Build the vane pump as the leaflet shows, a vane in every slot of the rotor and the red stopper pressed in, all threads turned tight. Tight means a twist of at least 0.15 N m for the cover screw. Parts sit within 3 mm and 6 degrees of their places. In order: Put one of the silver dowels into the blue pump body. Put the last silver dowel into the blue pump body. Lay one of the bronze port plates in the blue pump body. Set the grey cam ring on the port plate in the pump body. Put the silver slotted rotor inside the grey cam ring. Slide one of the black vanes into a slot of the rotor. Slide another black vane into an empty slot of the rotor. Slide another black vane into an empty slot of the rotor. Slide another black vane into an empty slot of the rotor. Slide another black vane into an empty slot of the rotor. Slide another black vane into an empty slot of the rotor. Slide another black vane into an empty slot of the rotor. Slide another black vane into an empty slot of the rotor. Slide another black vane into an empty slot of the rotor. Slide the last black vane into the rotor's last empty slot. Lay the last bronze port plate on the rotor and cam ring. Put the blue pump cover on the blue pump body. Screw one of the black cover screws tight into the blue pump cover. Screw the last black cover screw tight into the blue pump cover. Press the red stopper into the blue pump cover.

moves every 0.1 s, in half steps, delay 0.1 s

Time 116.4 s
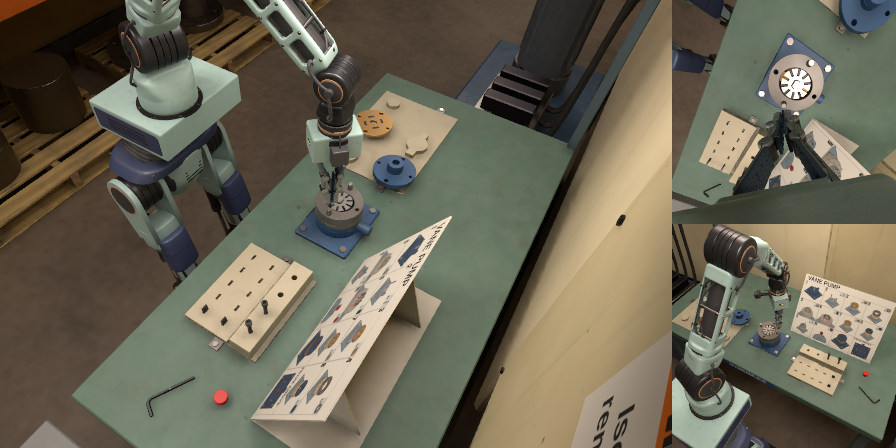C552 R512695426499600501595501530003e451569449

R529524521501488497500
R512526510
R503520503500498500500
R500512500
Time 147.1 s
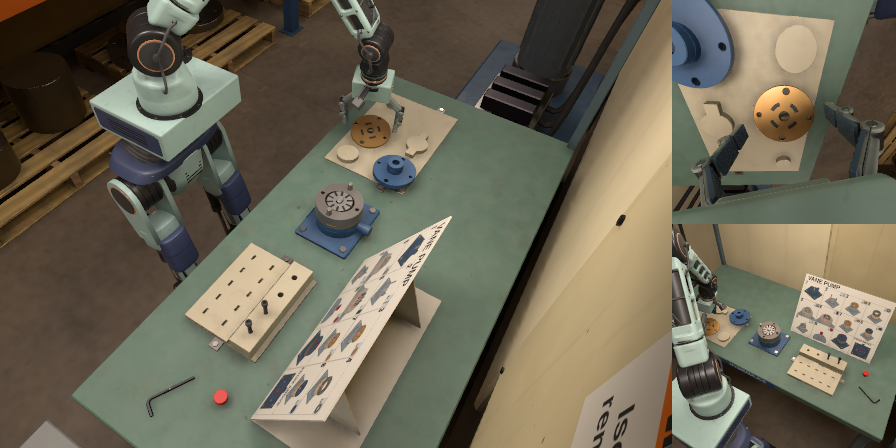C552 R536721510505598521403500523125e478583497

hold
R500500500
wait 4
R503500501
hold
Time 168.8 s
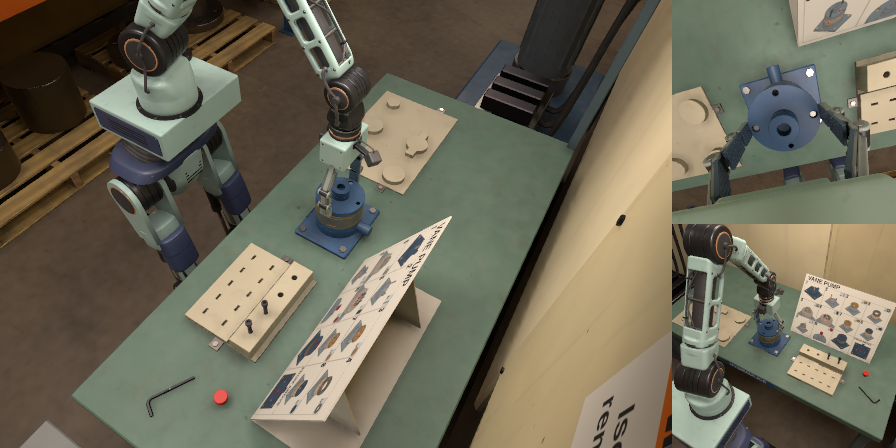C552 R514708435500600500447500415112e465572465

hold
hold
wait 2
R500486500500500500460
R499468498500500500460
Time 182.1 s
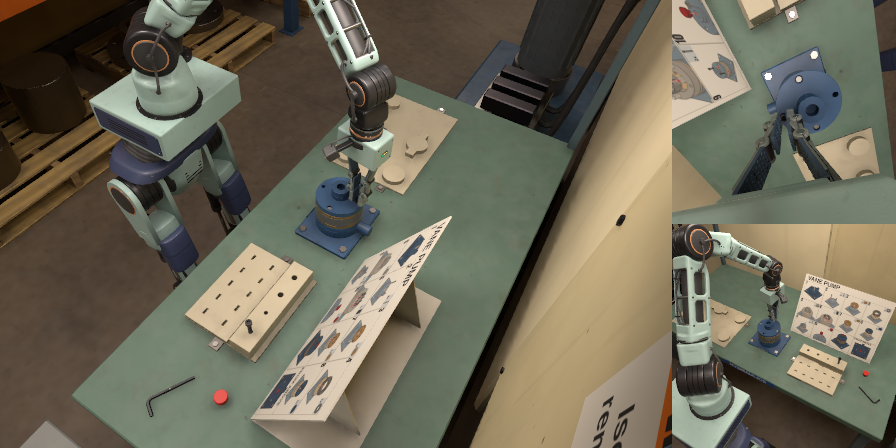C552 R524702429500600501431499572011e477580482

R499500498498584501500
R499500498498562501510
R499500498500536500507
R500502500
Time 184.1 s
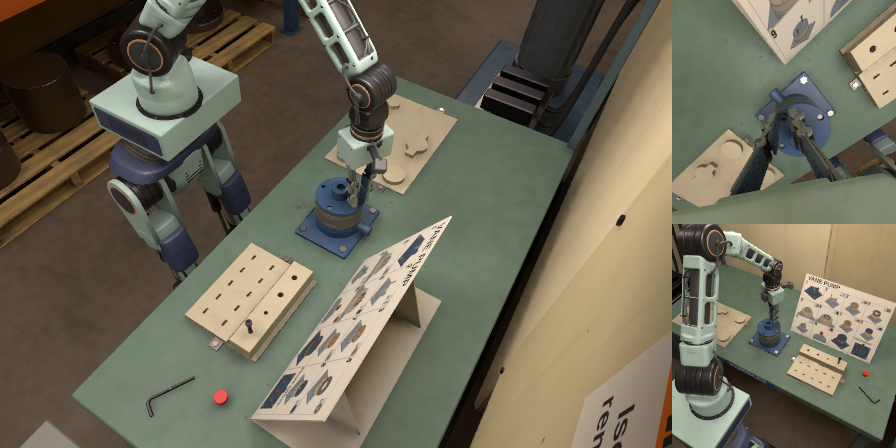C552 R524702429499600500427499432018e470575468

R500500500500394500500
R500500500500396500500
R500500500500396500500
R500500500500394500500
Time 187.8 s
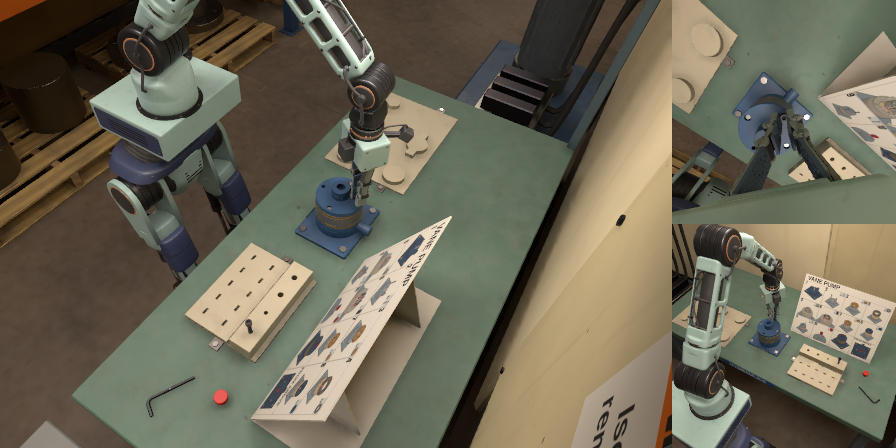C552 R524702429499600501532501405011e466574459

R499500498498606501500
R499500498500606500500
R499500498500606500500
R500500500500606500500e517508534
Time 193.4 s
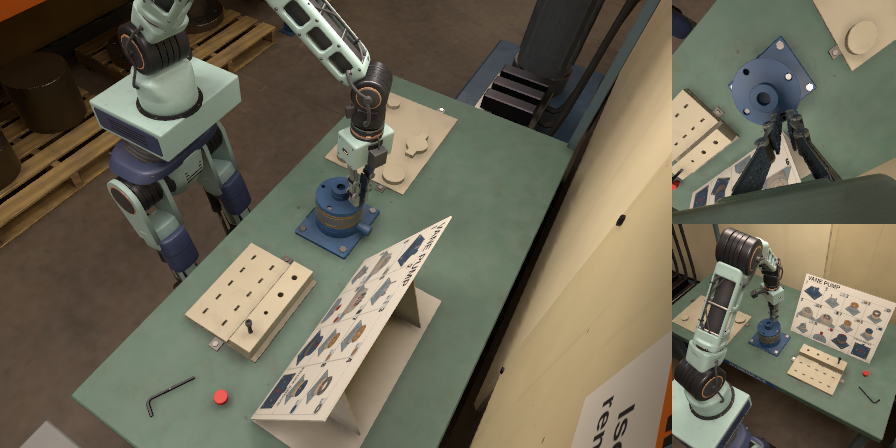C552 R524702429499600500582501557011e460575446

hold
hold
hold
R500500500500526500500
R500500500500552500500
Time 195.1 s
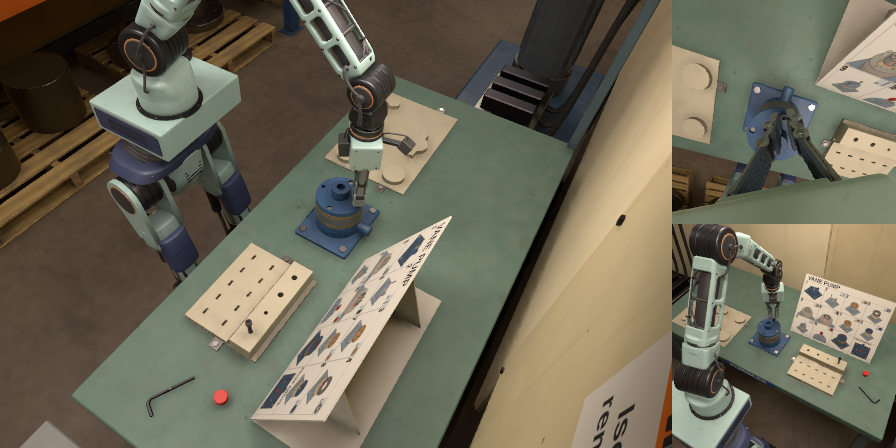C552 R524702429499600501493501400011e467574462

R500500500500606500500
R500500500500606500500
R500500500500606500500
R499500498500604500500e519510533
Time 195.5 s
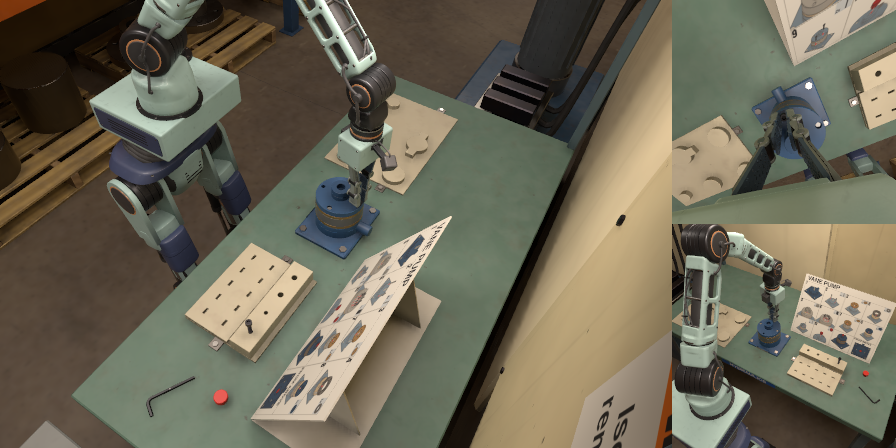C552 R524702429499600500424500435011e470575468

R499500498500606500500
R499500498500606500500
R499500498500604500500
R499500498499606503500
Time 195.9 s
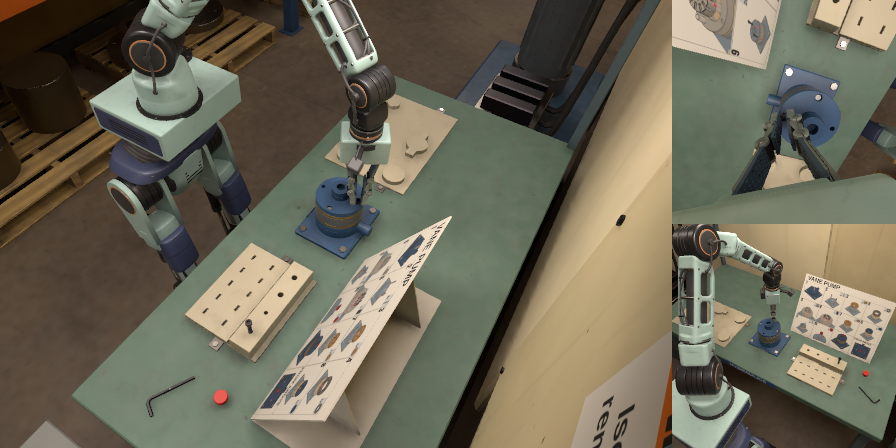C552 R524703429500600501402500520011e474578476

R499500498499606503500
R499500498498604501500
R499500498500604500500
R499500498500602500500
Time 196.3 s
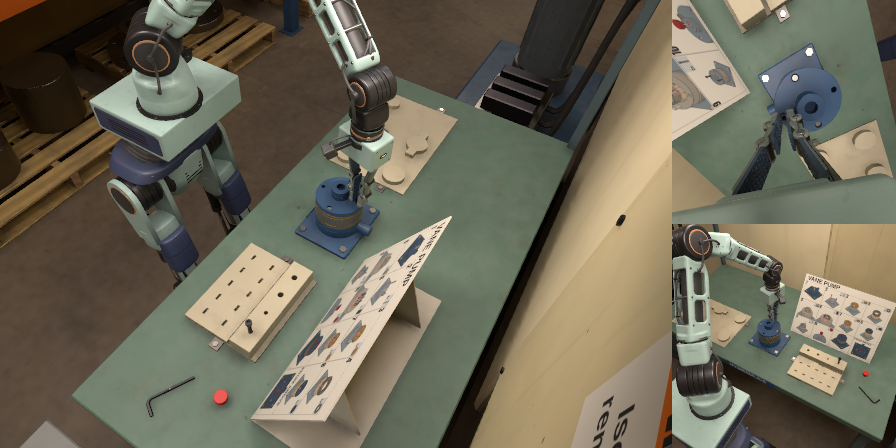C552 R524703429499600501446499584011e478581483

R500500500498586501500
R500500500498564501510e515516529
R499498498498534501507
R498500501
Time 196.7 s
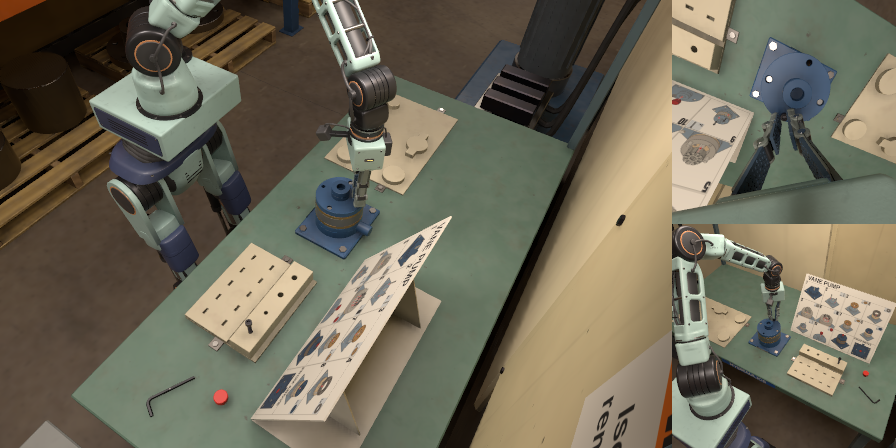C552 R524702429499600500491500600018e481583487

hold
R500500500500496500500
R500500500500476500500
R500500500500450500500
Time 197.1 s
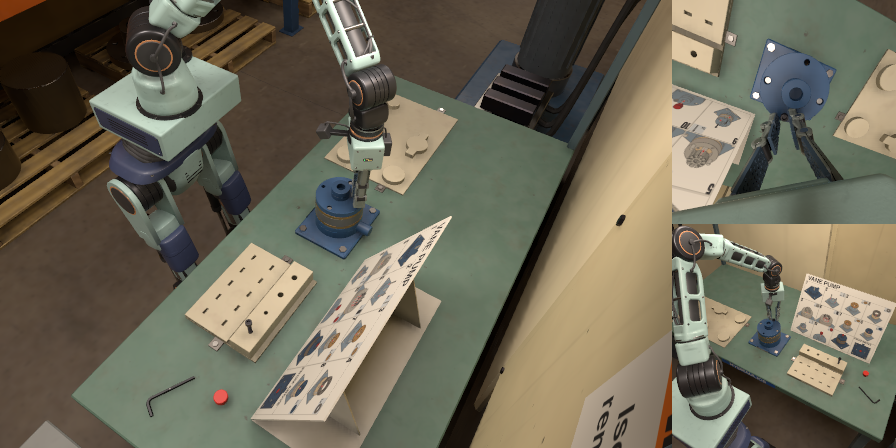C552 R524702429499600500489500599018e481584488

R500500500500422500500
R500500500500404500500
R500500500500396500500
R500500500500394500500
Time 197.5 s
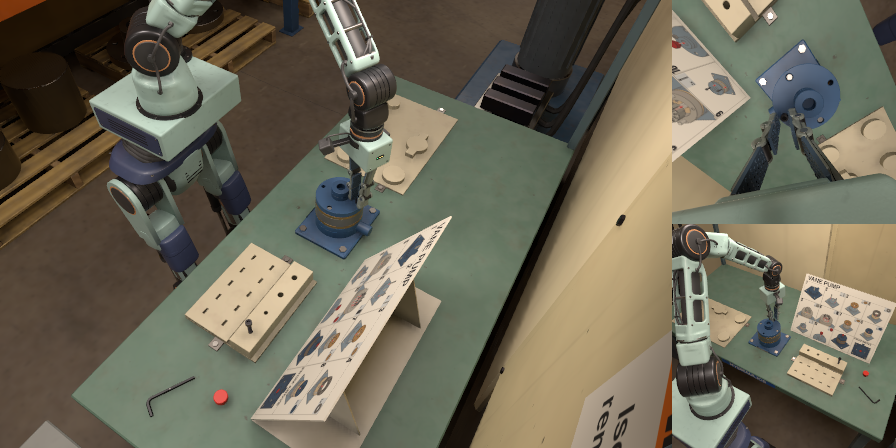C552 R524702429499600500427500568018e477580481

R499500498501394502500
R498500501501394502500
R498500501500394500500
R500498500502394499500
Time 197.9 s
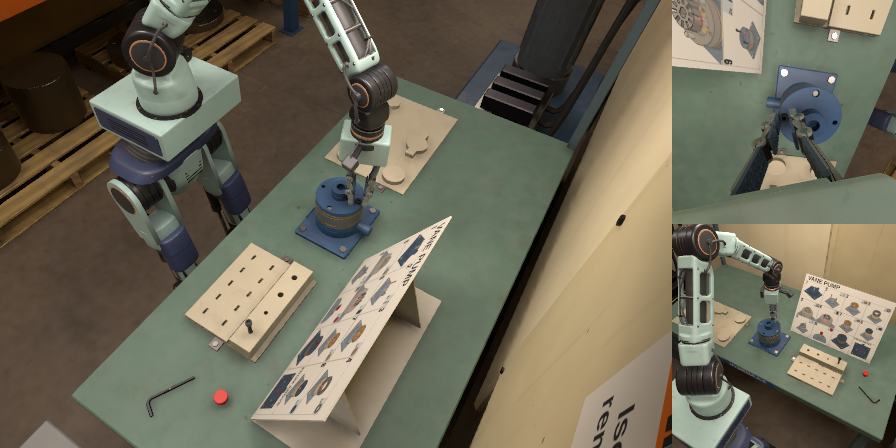C552 R524703429499600500400499494018e473577474

R500500500502396499500
R502500499500394500500e487494477
R500500500500394500500
R500500500500396500500
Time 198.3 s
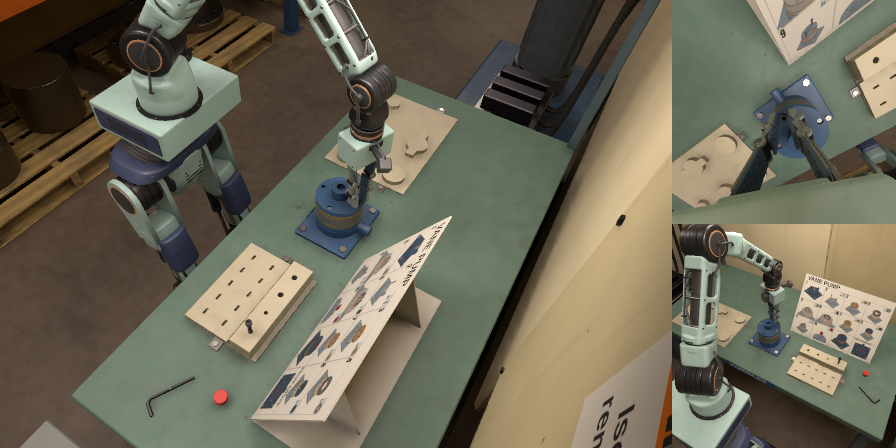C552 R524702429499600500427499432018e471576470

R500500500500394500500
R500500500500394500500
R500500500500396500500
R500500500500394500500
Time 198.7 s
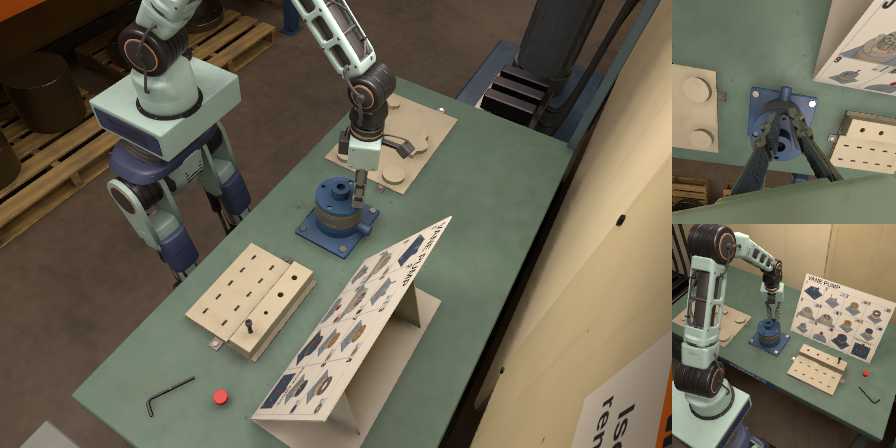C552 R524703429499600500498500400018e468575463

R500500500500394500500
R500500500500396500500
R500500500500394500500
R500500500501396502500
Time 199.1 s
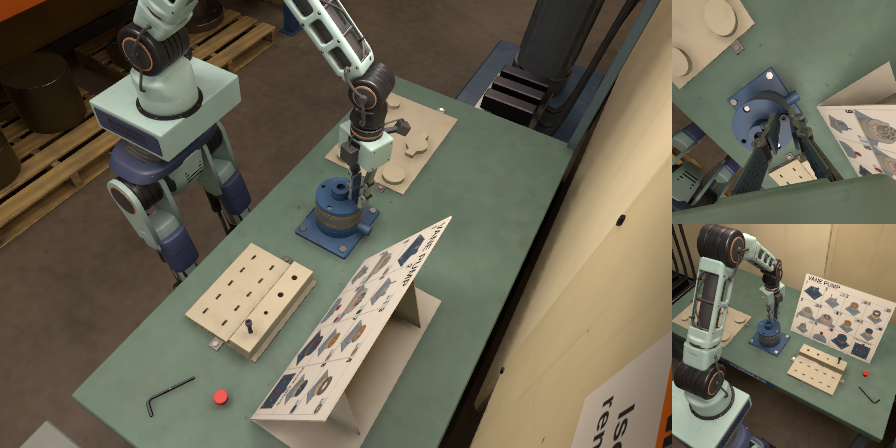C552 R524702429499600500577500436018e464574456

R498500501501396502500e492502478
R498502501502394499500
R500500500502394499500
R499500498500398500500
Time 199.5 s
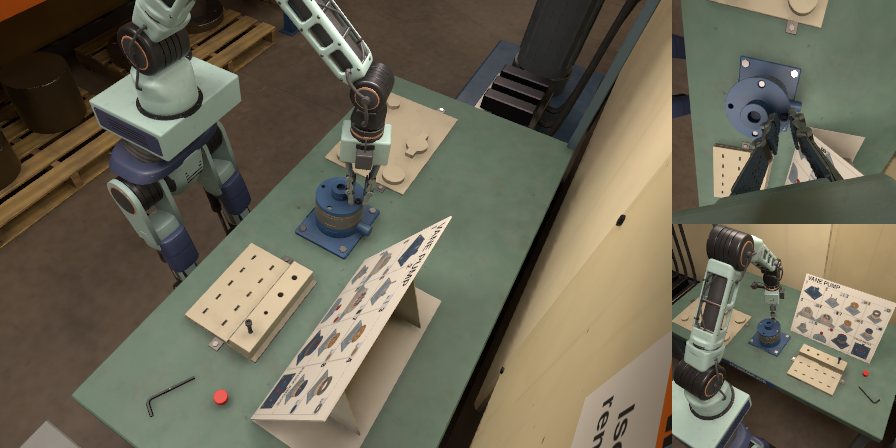C552 R524702429499600501599501511018e462575450

R500500500500416500500
R499500503500438500500
R500500500500464500500
hold
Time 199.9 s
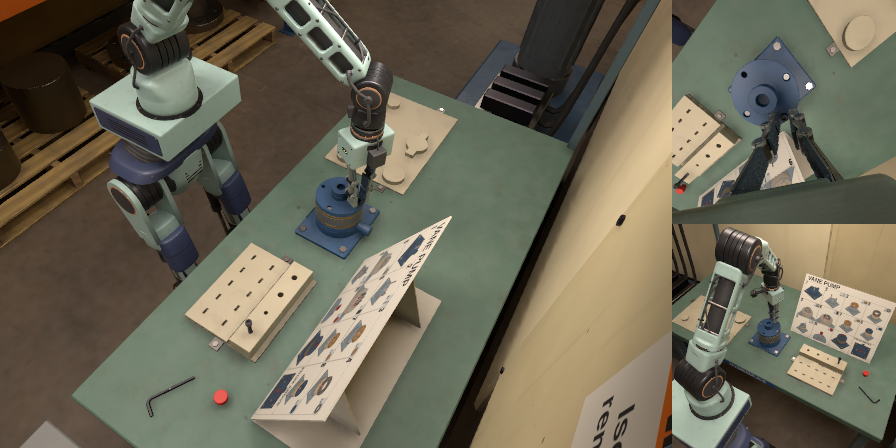C552 R524702429499600500583501556018e460576446

hold
R501500502500502500482
hold
R500500500
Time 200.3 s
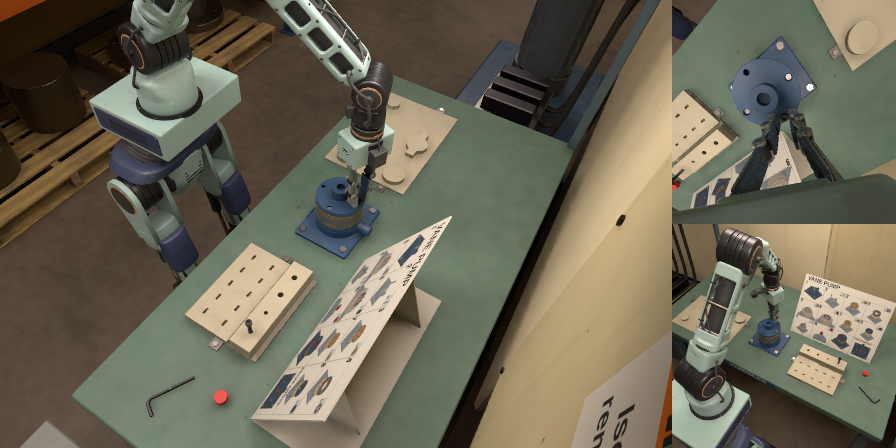C552 R524702429499600500583501556012e460576446

hold
hold
hold
hold
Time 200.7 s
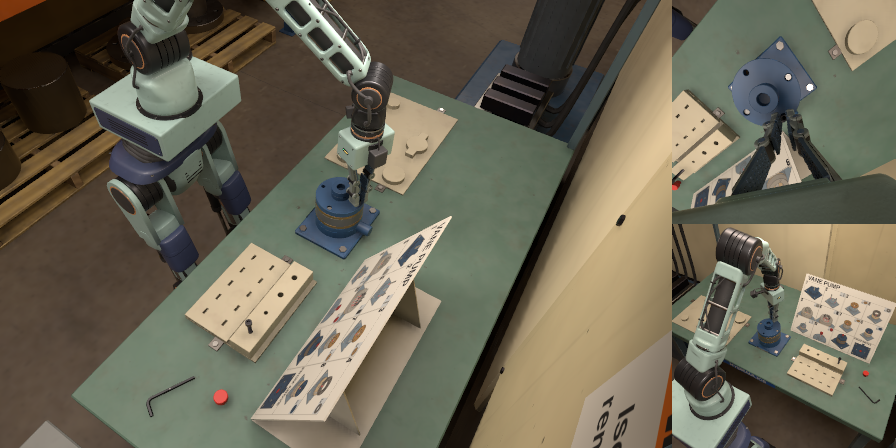C552 R524702429499600500583501556011e460576446

hold
R500500500500524500500
R500500500500552500500
R500500500500578500500
R500500500500594500500
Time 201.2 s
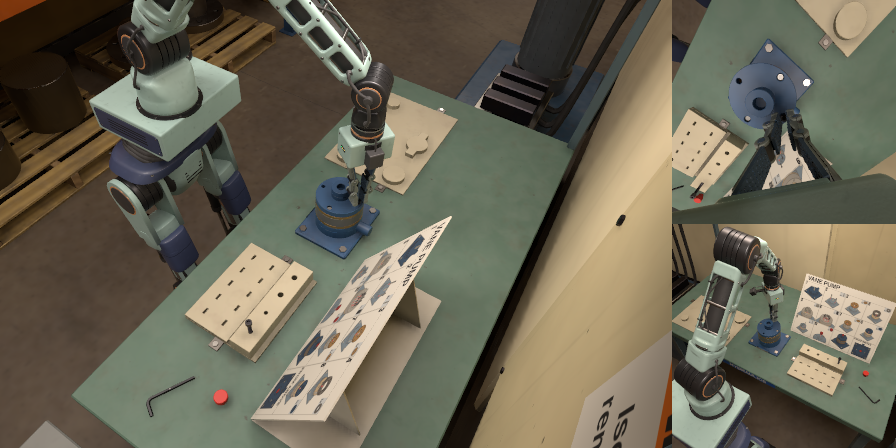C552 R524702429499600500595501533011e461575448

R500500500500602500500
R500500500500606500500e513496536
R500500500500606500500
R500500500498604501500
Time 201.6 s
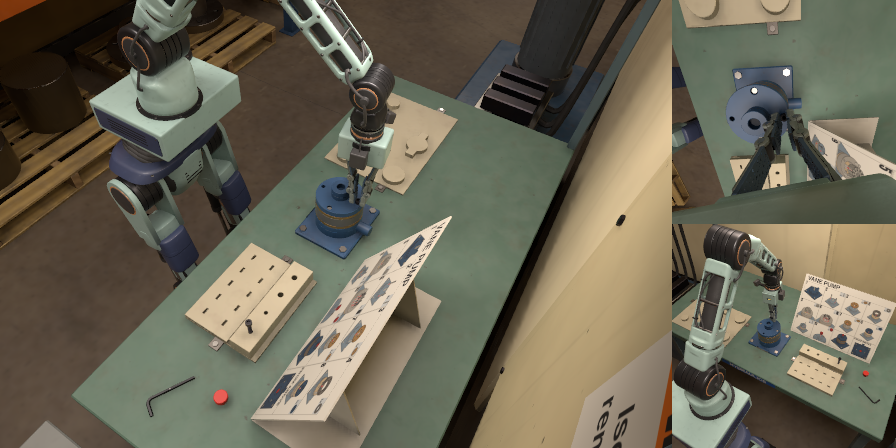C552 R524703429499600501585501448011e464575455

R500500500498606501500
R500500500498606501500
R500500500500606500500
R500500500500606500500
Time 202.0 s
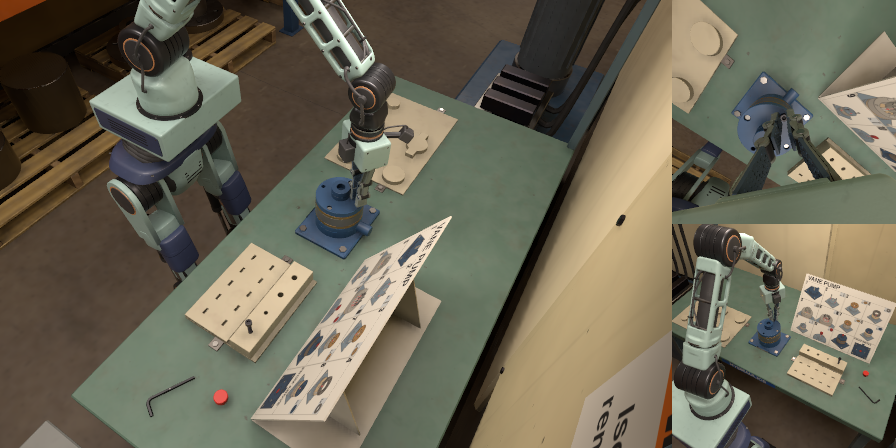C552 R524703429499600500532501405011e466575460

R500500500500604500500
R500500500500604500500
R500500500500606500500
R500500500500606500500
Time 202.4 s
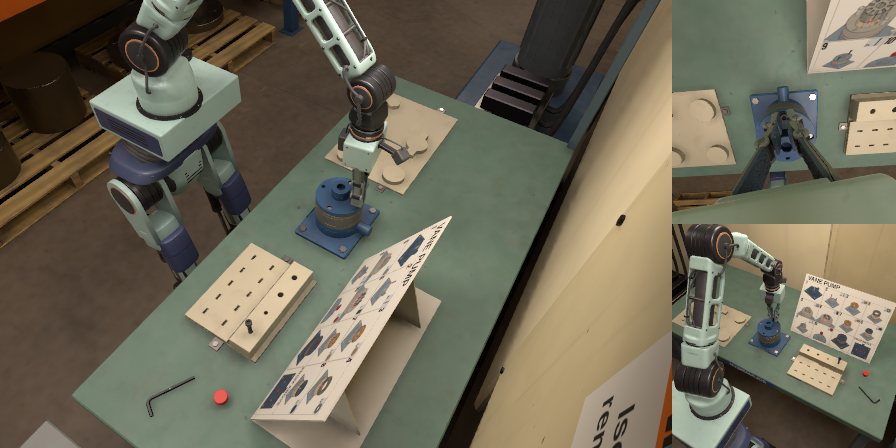C552 R524703429499600501446500416011e469575467

R500500500500606500500e517508534
R500500500500604500500
R500500500500606500500
R500500500500606500500
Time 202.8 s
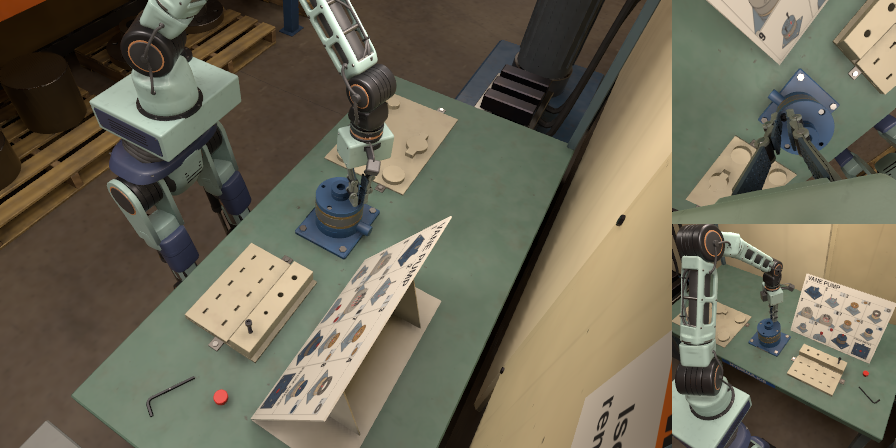C552 R524703429499600501402500480011e473577473

R500500500500606500500
R500500500501604502500
R500500500501604502500
R500500500498604501500
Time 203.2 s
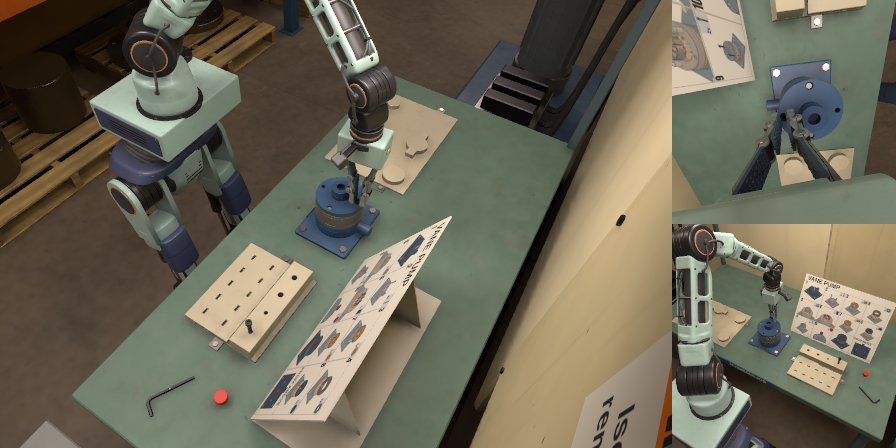C552 R524703429499600501412499548011e476579478

R500500500498606501500e521518539
R500500500498604501500
R500500500500584500500
R500500500500564500510
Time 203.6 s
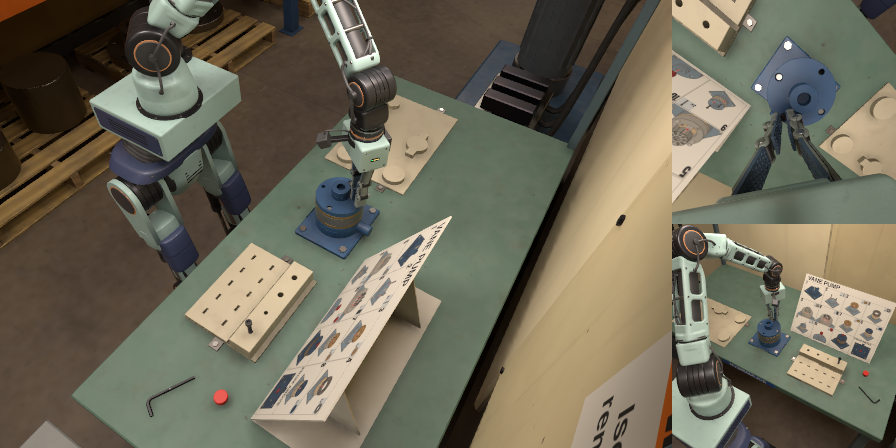C552 R524703429499600501477499597011e480583486

R500500500500534500507
R500500500498510501500
hold
R500500500500496500500
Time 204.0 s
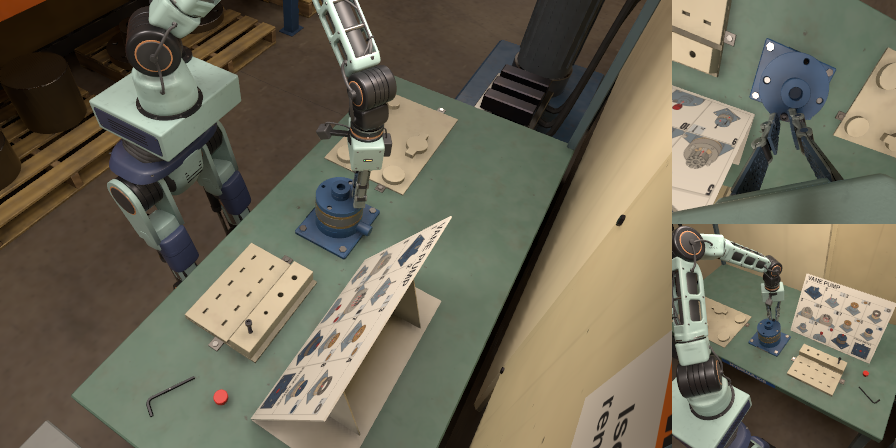C552 R524703429499600500492500600018e481584488

R500500500500476500500
R500500500500450500500
R498500501501424502500
R500500500500404500500
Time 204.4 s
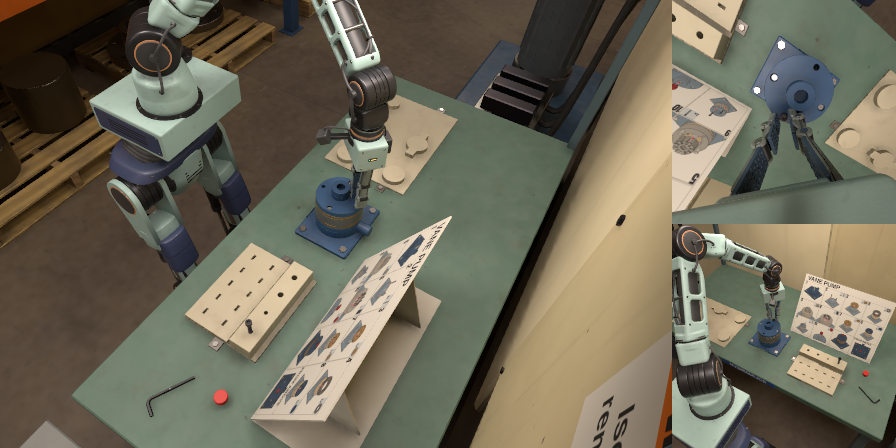C552 R524703429499600500458499591018e479582485

R499500498500396500500
R497500499500396500500
R499500498500396500500
R498500501500394500500e486490473
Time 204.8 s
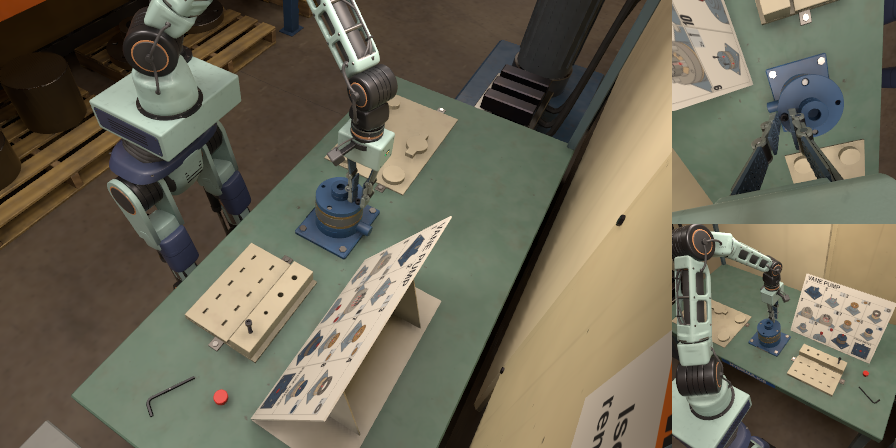C552 R524703429499600500406499534018e475578477

R498500501500394500500
R501500502500394500500
R500498500500396500500
R500500500500396500500
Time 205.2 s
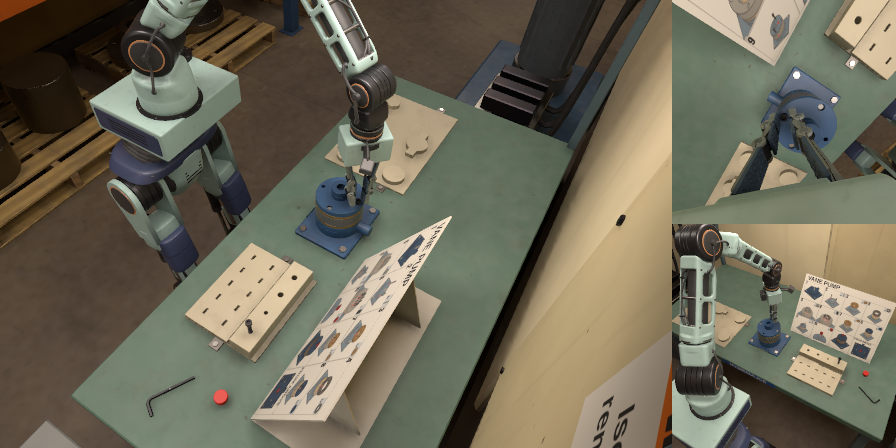C552 R524703429499600500406499466018e473577473

R500500500501394502500
R500500500501394502500
R502500499502394499500
R500500500502394499500
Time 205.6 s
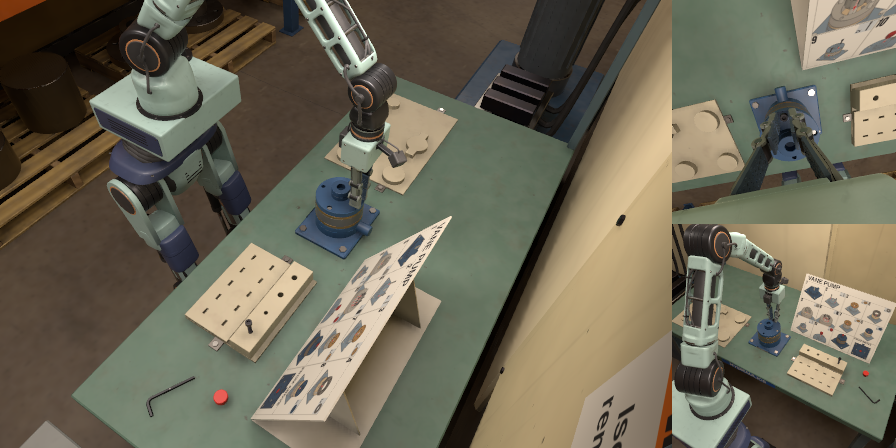C552 R524703429499600500469500405018e469575465

R499500498500396500500
R500500500500396500500
R500500500500394500500
R500500500500396500500e490498480
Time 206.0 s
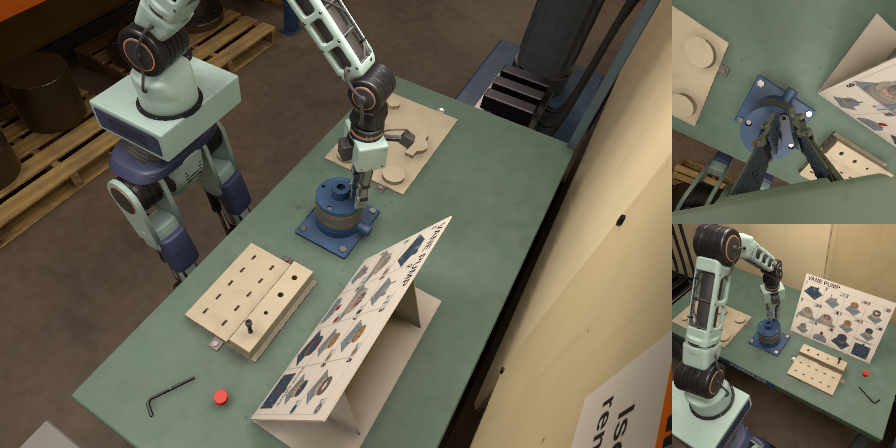C552 R524703429499600500546501411018e466575458

R500500500500394500500
R500500500500396500500
R497500499500394500500
R498500501500396500500
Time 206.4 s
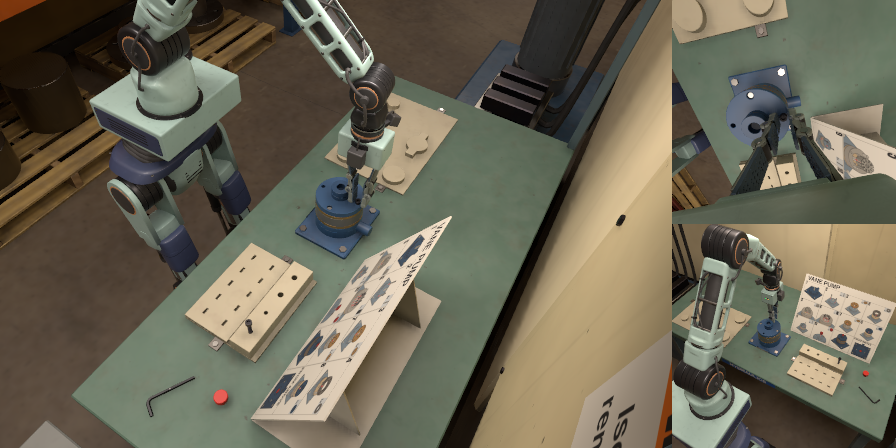C552 R524703429499600500592501461018e464574455

R501500502500394500500
R500502500501398502500
R499500498500414500500
R500500500502438499500
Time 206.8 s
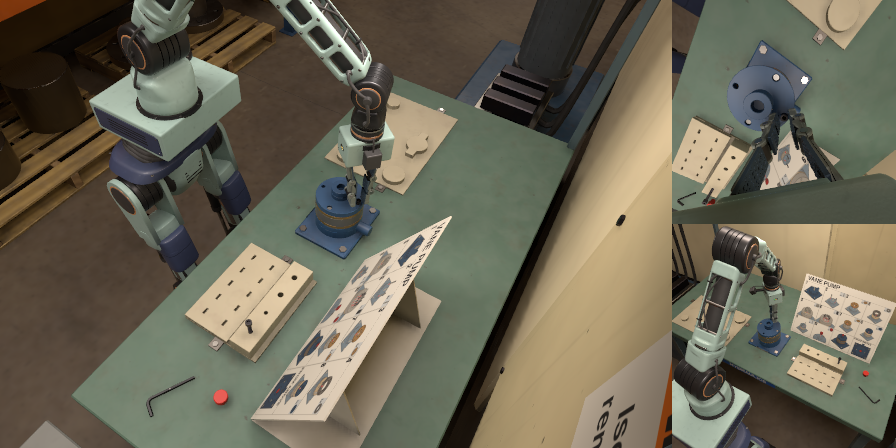C552 R524703429499600500593501537018e461575448

R501500502502466499500
hold
hold
R498500501500500500482
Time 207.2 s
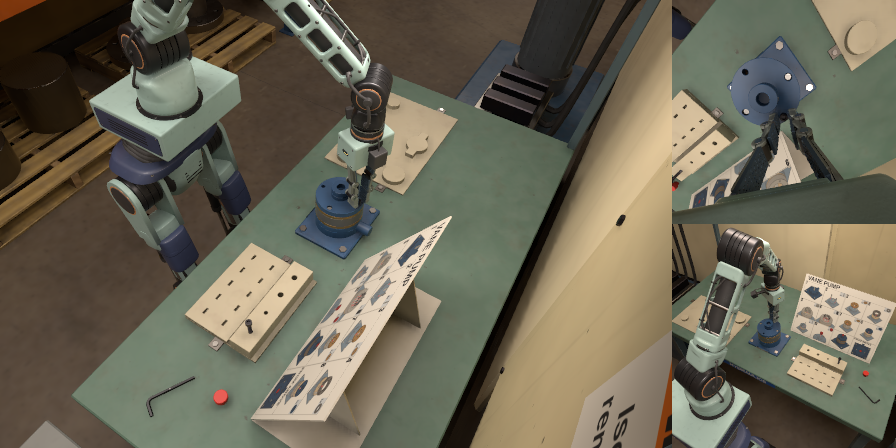C552 R524703429499600501583500556018e460576446

hold
hold
hold
hold
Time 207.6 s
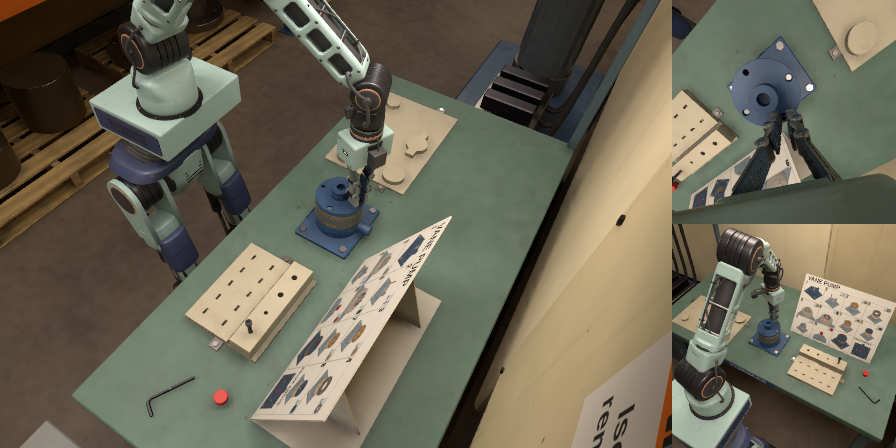C552 R524703429499600501582500557011e460576446

hold
hold
hold
R500500500500526500500
R500500500500552500500
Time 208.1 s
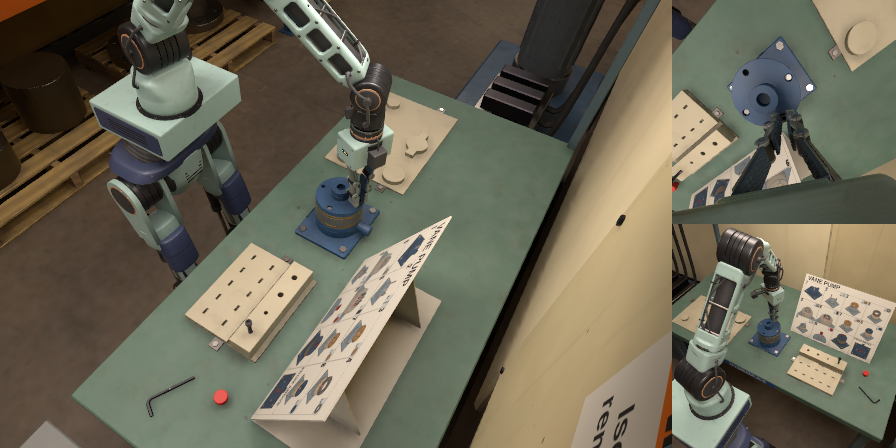C552 R524703429499600501584500555011e460576446

R500500500500578500500
R500500500500596500500
R500500500498604501500e517498534
R500500500499604503500
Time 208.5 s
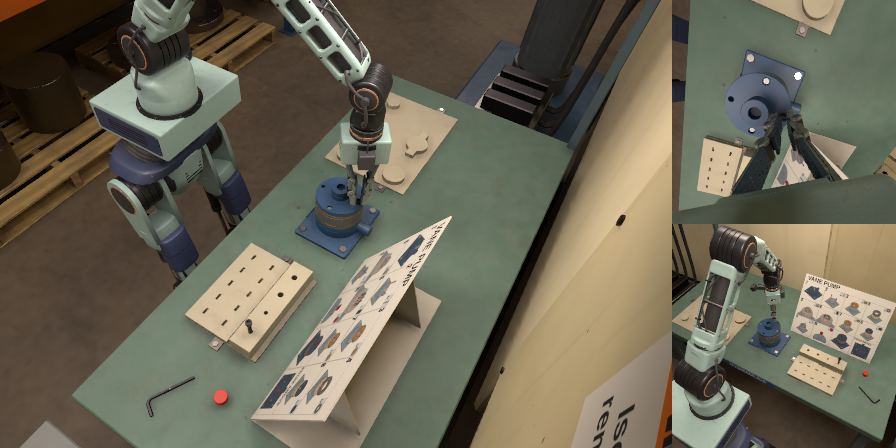C552 R524703429500600500599501485011e462575452

R499500498501604502500
R499500498500606500500
R499500498500606500500
R500500500498608501500
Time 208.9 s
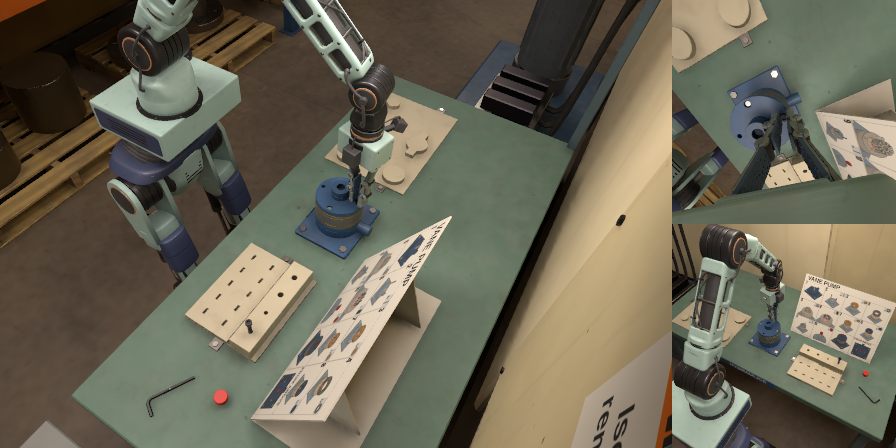C552 R524703429499600501558501419011e465575457

R500500500498606501500
R500500500500604500500e517502534
R499500498500606500500
R500500500500606500500
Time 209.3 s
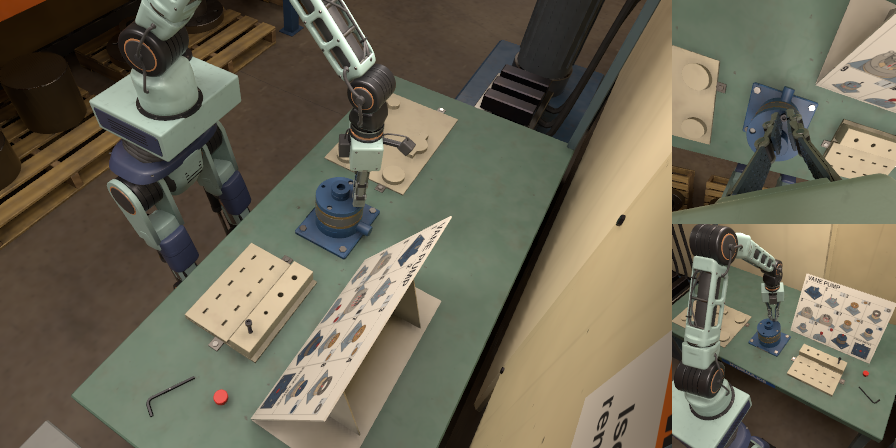C552 R524703429499600501483501402011e469575464

R500500500500606500500
R500500500500604500500
R500500500500604500500
R500500500501604502500
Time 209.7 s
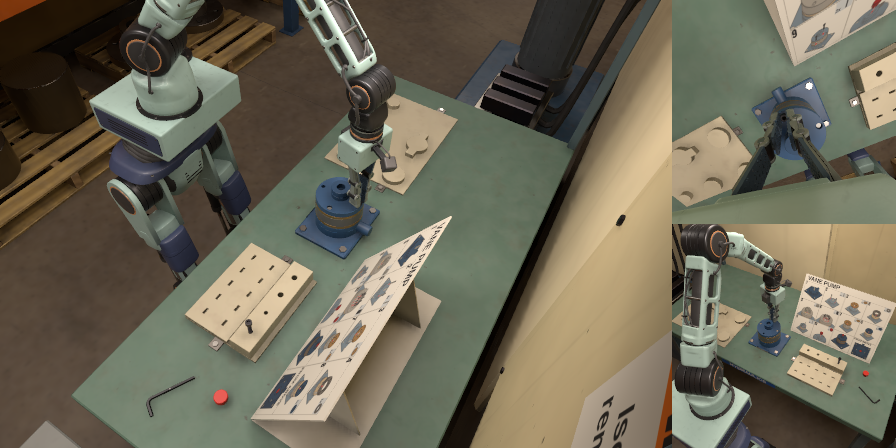C552 R524703429500600501417500444011e471576470

R500500500501604502500
R500500500500604500500
R500500500498606501500
R500500500498606501500e518514538
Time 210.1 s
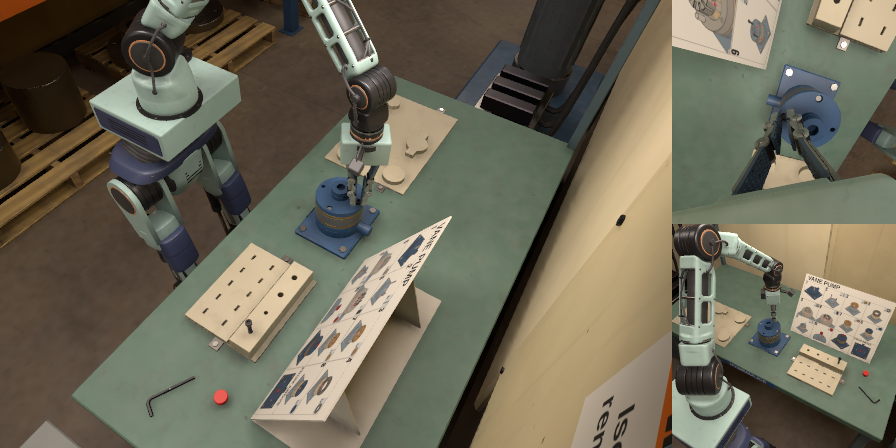C552 R524703429499600501401499510011e474577474

R500500500498606501500
R500500500500606500500
R500500500500606500500
R500500500500604500500
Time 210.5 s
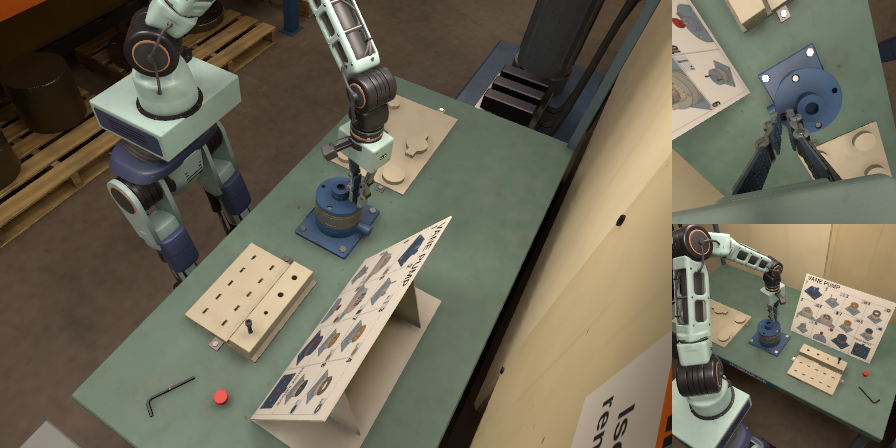C552 R524703429499600501446499584011e479581483

R500500500498586501500
R500500500498564501500
R500500500500536500500
hold
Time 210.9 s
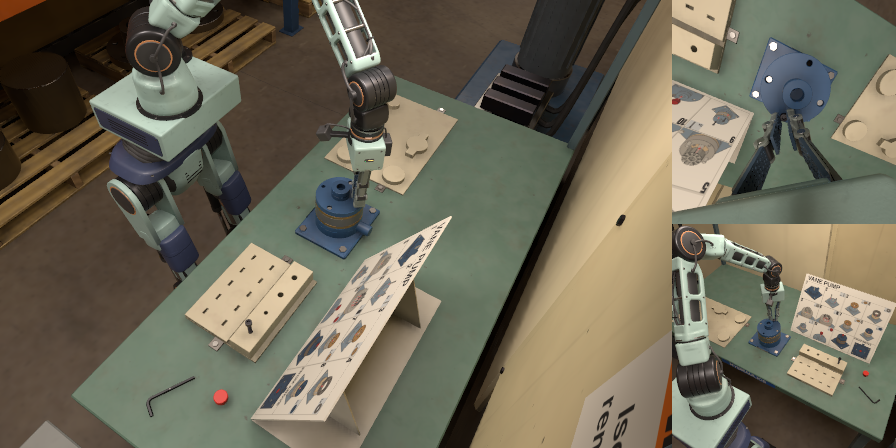C552 R524703429499600500490500600012e481584487

hold
R500500500500500500510
R500500500500500500505
hold
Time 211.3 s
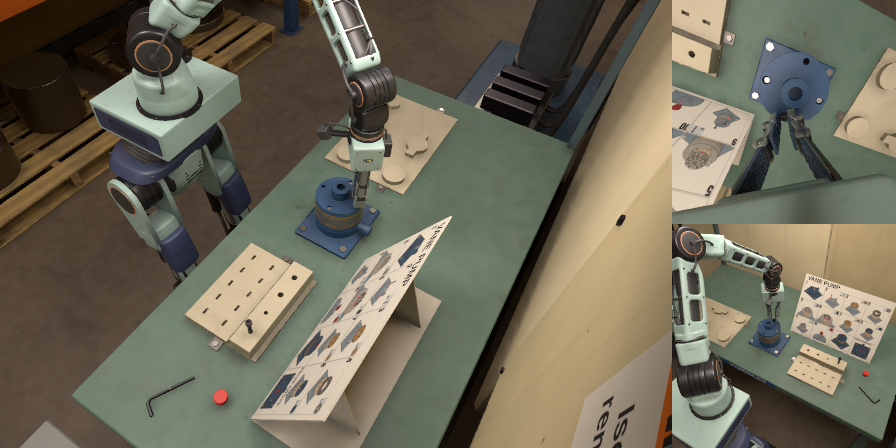C552 R524703429499600501493499600019e481584487

hold
hold
hold
R500486500
R497470499500500500509
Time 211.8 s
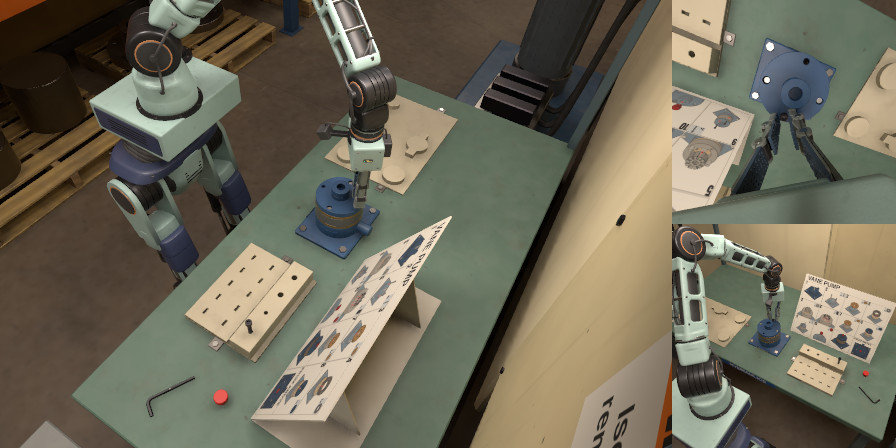C552 R524703429499600501492499600017e480583487

R497456497500498500500e485486510
R496452495500494500500
R491462486500484500500
R483474477500474500500
